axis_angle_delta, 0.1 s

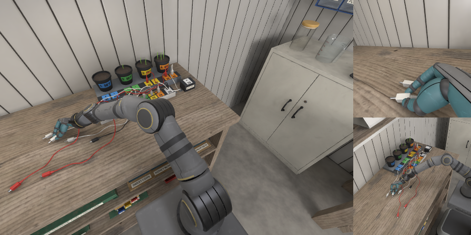R 590 366 24, -21 79 -57, 97 25 -1, 0, tips 10 29 104, 14 47 105, 6 36 58. Base. Head -30 49. Camera 8 120 570, 57 -34 -75, -51 -86 0

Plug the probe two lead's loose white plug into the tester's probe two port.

position: 1.1 -3.2 4.4; rotation: -0.94 -0.34 0.07 7.6; gripper: 0.0; thumb: 0.6 1.9 -0.7; index: 0.3 -2.0 -0.9; middle: 0.0 0.0 -0.2
base: 0.0 0.0 0.0
